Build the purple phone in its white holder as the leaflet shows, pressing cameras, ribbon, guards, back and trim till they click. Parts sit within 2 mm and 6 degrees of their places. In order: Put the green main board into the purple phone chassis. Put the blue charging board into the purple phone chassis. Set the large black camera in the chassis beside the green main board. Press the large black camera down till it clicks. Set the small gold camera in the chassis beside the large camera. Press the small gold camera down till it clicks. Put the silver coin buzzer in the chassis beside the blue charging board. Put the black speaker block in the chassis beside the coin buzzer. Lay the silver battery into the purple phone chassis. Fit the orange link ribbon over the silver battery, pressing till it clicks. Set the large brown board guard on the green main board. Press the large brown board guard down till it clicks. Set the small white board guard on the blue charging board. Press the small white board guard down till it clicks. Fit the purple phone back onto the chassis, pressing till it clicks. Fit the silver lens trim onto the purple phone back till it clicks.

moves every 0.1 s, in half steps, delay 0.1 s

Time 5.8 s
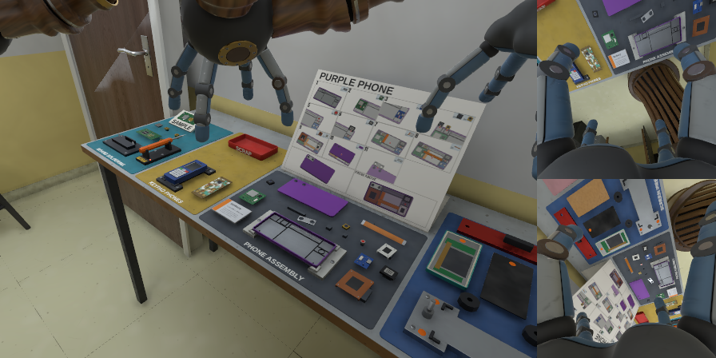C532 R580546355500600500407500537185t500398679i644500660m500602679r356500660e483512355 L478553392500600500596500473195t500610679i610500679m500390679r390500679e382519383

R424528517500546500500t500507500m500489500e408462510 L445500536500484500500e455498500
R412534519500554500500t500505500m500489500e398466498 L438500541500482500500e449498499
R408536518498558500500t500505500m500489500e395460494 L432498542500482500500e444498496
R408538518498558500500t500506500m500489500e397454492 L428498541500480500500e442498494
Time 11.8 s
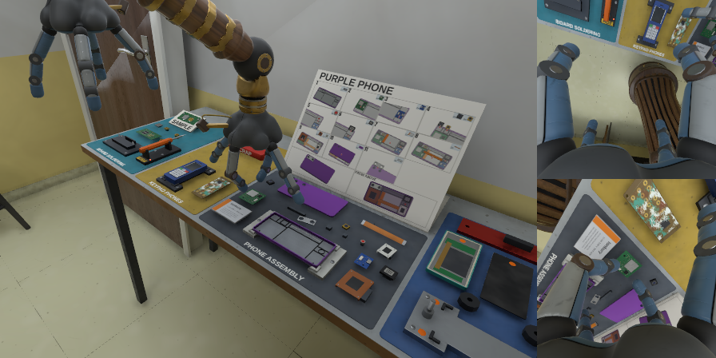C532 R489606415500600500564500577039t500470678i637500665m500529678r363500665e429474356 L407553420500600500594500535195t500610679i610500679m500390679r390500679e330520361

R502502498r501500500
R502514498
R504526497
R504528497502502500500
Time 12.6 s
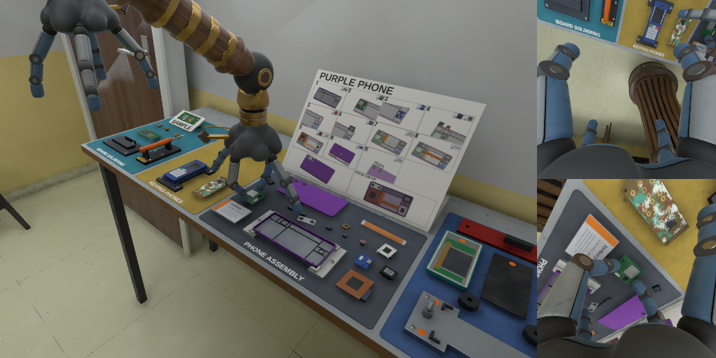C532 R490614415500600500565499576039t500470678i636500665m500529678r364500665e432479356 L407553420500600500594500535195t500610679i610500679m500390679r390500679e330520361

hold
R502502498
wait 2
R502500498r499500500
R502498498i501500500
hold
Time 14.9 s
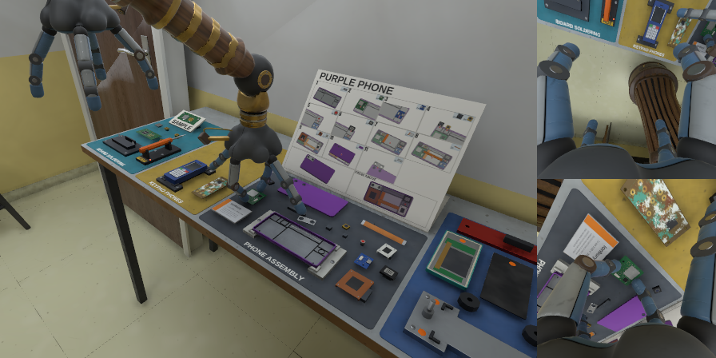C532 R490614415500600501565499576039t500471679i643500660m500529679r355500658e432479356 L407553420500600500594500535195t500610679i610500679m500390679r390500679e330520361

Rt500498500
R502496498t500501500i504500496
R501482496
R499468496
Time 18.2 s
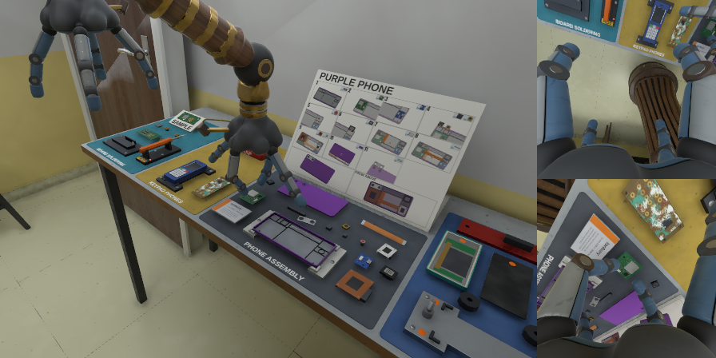C532 R490610415500600499565500576041t500470678i646500658m500530679r356500660e430476356 L407553420500600500594500535195t500610679i610500679m500390679r390500679e330520361

R502518498
R502514498
R500508498
R502502498
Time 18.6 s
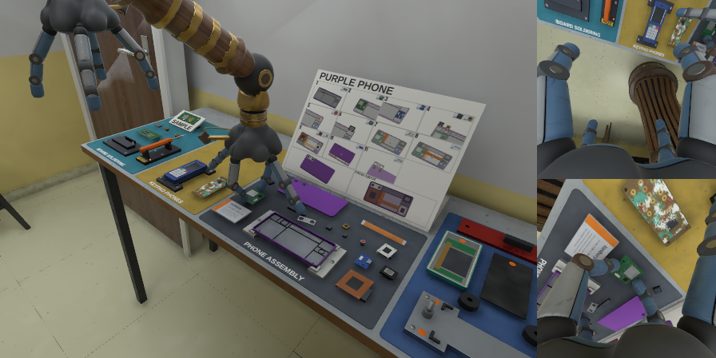C532 R490614415500600499565500576041t500470678i646500658m500530679r356500660e432479357 L407553420500600500594500535195t500610679i610500679m500390679r390500679e330520361

hold
Rt500502500m500498500r498500498
Rt500504500m500495500
hold
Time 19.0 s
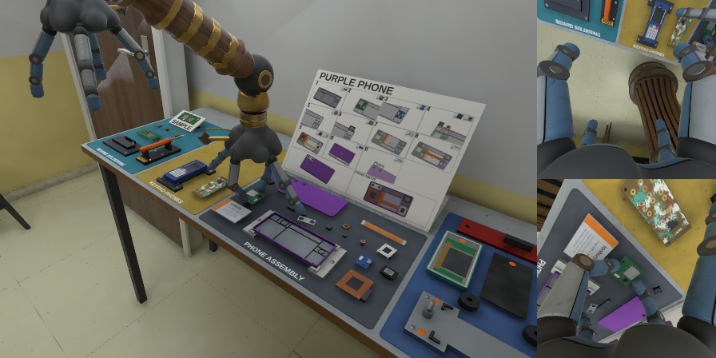C532 R490614415500600500565500576039t500471678i646500658m500529679r357500660e432479357 L407553420500600500594500535195t500610679i610500679m500390679r390500679e330520361

Rt500504500m500495500
Rt500504501m500495500
Rt500499500m500499499
Rt500500499i498500502m500497498r498500498
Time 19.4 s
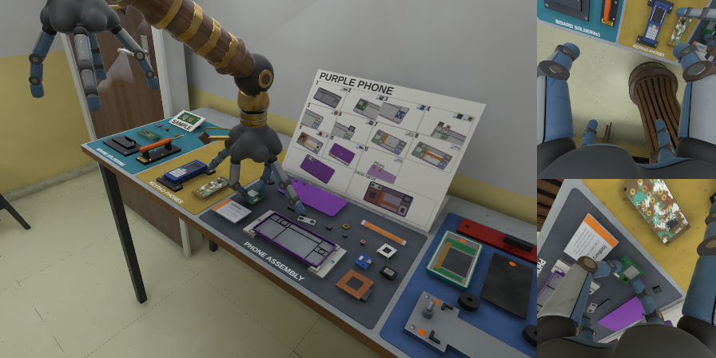C532 R490614415500600500565500576032t500474680i646500658m500526680r358500661e432479357 L407553420500600500594500535195t500610679i610500679m500390679r390500679e330520361

Ri496500504r499500499
Rr499500499
Ri498500502r499500499
hold
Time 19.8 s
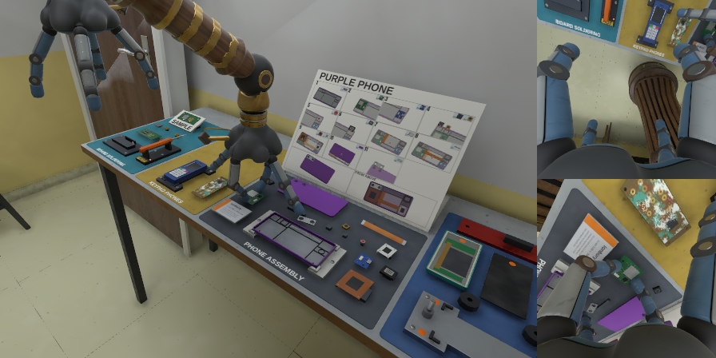C532 R490614415500600500565500576032t500473679i642500661m500525679r359500662e432479357 L407553420500600500594500535195t500610679i610500679m500390679r390500679e330520361

R501498496
R501490496
R503480491
R509474472
R517476446i499500500r498500498
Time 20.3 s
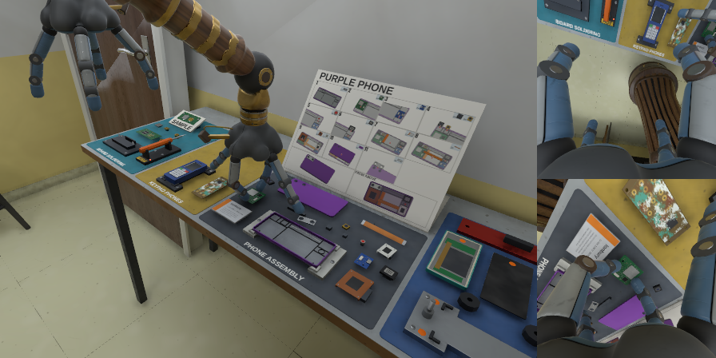C532 R490612414500600500565500576033t500473679i642500661m500525679r361500663e431478356 L407553420500600500594500535195t500610679i610500679m500390679r390500679e330520361

R527486420e480492487
R533494401i499500501e481498483
R535498400i498500502e482508479
R531500409e486514480
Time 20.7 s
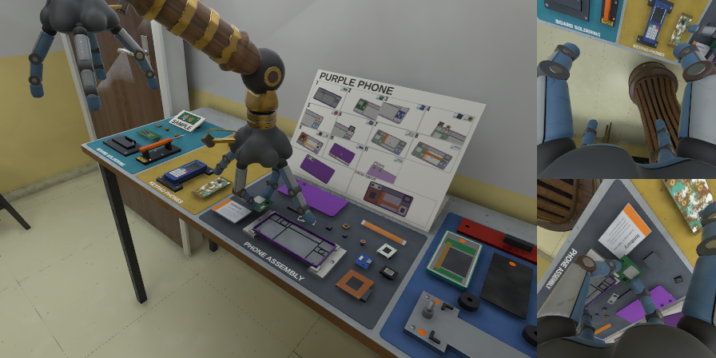C532 R495609399500600500565500576033t500473679i641500661m500525679r363500665e426476353 L407553420500600500594500535195t500610679i610500679m500390679r390500679e330520361

R522500431i499500500e494512487
R515498457e497506492
R506500479i499500500e500504498
Re502502502
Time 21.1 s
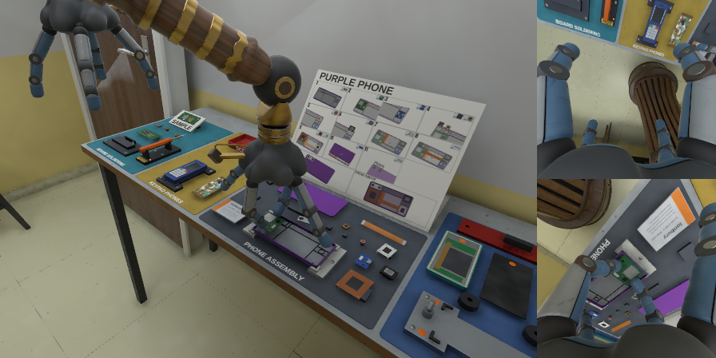C532 R500609384500600500565500576033t500473679i639500663m500525679r363500665e423478349 L407553420500600500594500535195t500610679i610500679m500390679r390500679e330520361

hold
hold
hold
hold
hold
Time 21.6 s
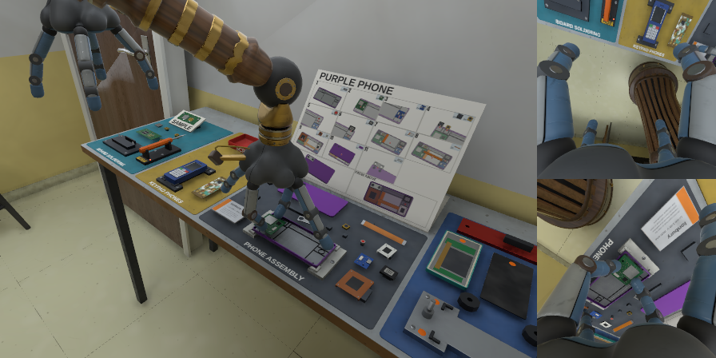C532 R501609383500600500565500576033t500473679i638500664m500525679r363500665e423478349 L407553420500600500594500535195t500610679i610500679m500390679r390500679e330520361

hold
R502504500500498500500
R504510501
R506510499
R504506497
R502504498
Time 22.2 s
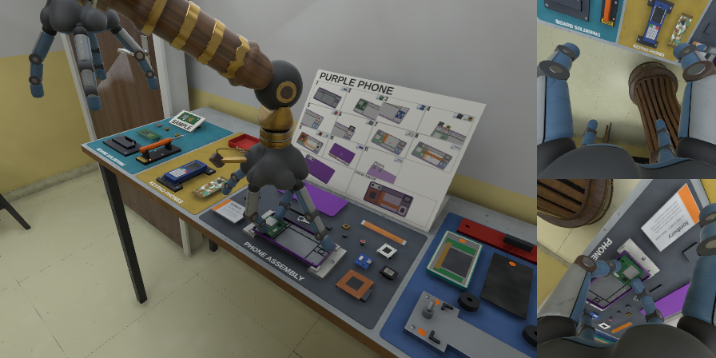C532 R501611384500600499564500577033t500473679i638500664m500525679r363500665e424479349 L407553420500600500594500535195t500610679i610500679m500390679r390500679e330520361

Ri501500500m500498499r495500496
Rt500501499i503500499m500500499
Rt500499500i505500496m500503500r492500493
Rt500497500i506500495m500504500r495500496
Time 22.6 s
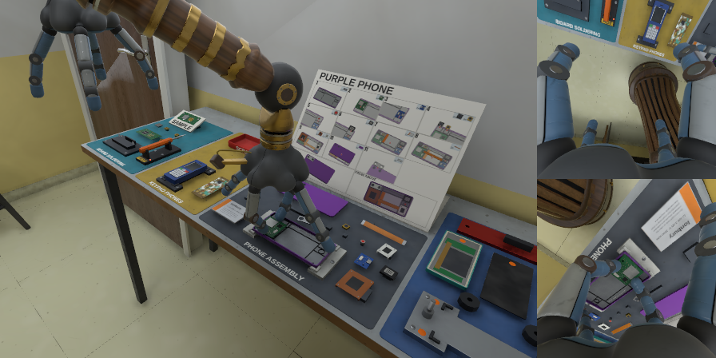C532 R501611384500600500564500577033t500473679i640500663m500525678r360500663e424480349 L407553420500600500594500535195t500610679i610500679m500390679r390500679e330520361

Rm500504500r495500496
hold
hold
hold
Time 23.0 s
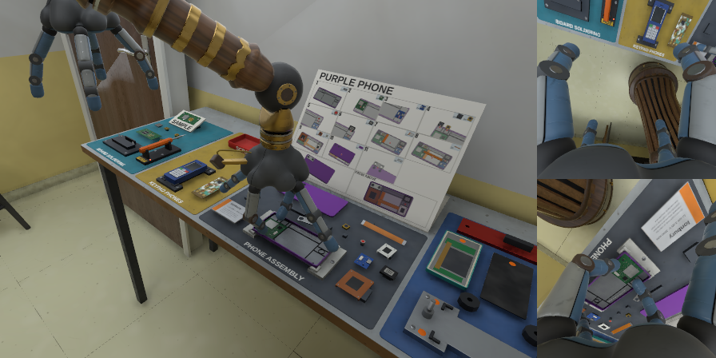C532 R501611384500600500564500577040t500470679i646500658m500530678r356500659e424480349 L407553420500600500594500535195t500610679i610500679m500390679r390500679e330520361

R498498490r498500498
R499496482
R499500484
R500506490r497500497
R499504494
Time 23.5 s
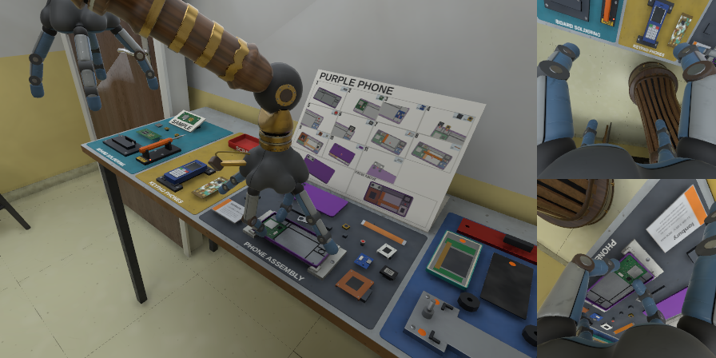C532 R501611381500600500564500577040t500470679i646500658m500530678r356500660e423480348 L407553420500600500594500535195t500610679i610500679m500390679r390500679e330520361

R497500496
hold
R497500496
hold
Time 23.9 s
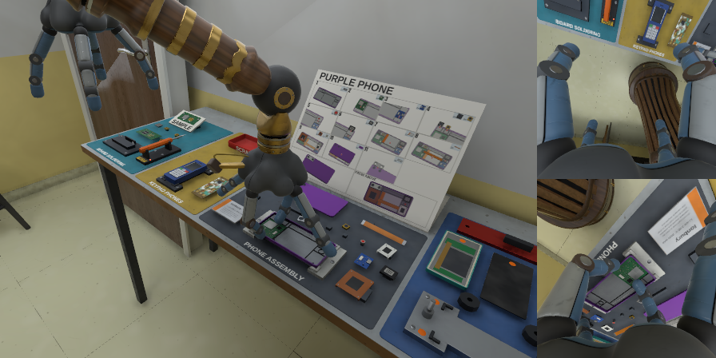C532 R500612381500600500564500577040t500470679i646500658m500530678r356500660e423480347 L407553420500600500594500535195t500610679i610500679m500390679r390500679e330520361

R500498498
R502492500
R505488503
R508490509
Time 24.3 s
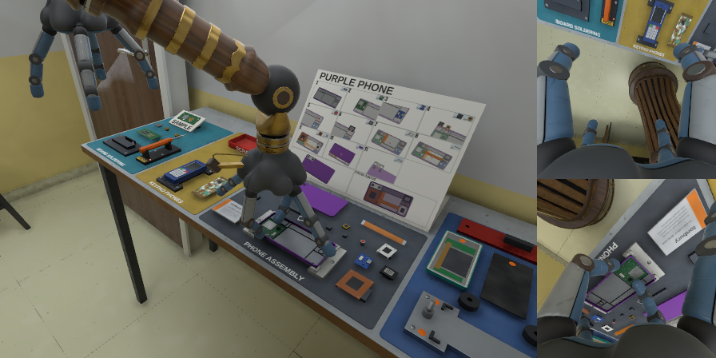C532 R500611381500600500564500577040t500470679i646500658m500530678r356500660e422480347 L407553420500600500594500535195t500610679i610500679m500390679r390500679e330520361

R509496515
R508498511
hold
hold
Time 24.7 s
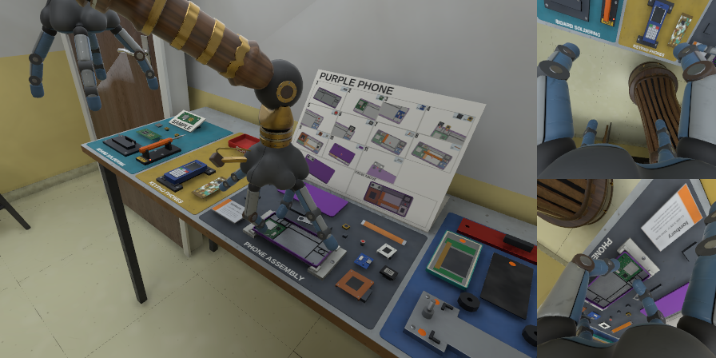C532 R501610384500600499564500577040t500470679i646500658m500530678r356500660e424480349 L407553420500600500594500535195t500610679i610500679m500390679r390500679e330520361

R499500496502498500500
hold
hold
hold
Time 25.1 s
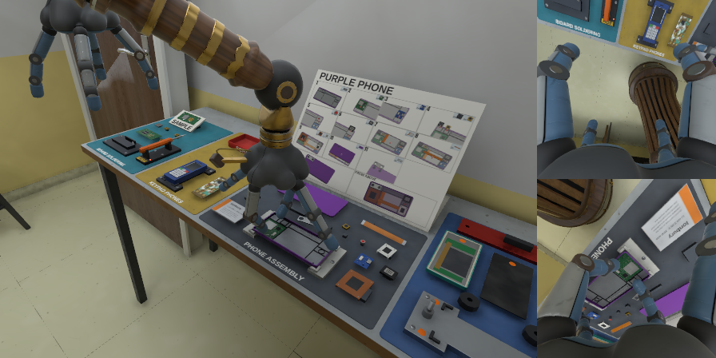C532 R501610384500600500564500577040t500470679i646500658m500530678r356500660e423480348 L407553420500600500594500535195t500610679i610500679m500390679r390500679e330520361

hold
hold
R502492498
R505488495
R520488488
